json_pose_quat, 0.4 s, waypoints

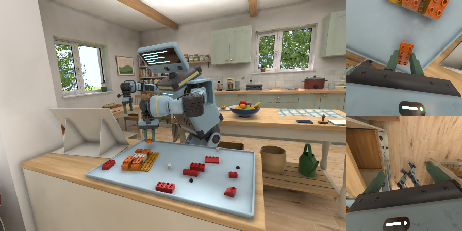R 408 -321 144, -1 0 -100, -57 -82 1, 110. L 408 236 51, 1 0 -100, 84 -54 1, 31. Base. Camera 712 1222 407, -42 -89 -21, -90 44 -5
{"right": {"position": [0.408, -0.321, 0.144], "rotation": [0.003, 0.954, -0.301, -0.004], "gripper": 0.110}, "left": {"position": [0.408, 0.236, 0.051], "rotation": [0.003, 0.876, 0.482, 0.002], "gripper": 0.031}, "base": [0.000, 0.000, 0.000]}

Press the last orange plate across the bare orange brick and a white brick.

{"right": {"position": [0.408, -0.320, 0.143]}, "left": {"position": [0.484, 0.299, 0.071], "rotation": [0.002, 0.876, 0.482, 0.003], "gripper": 0.000}}
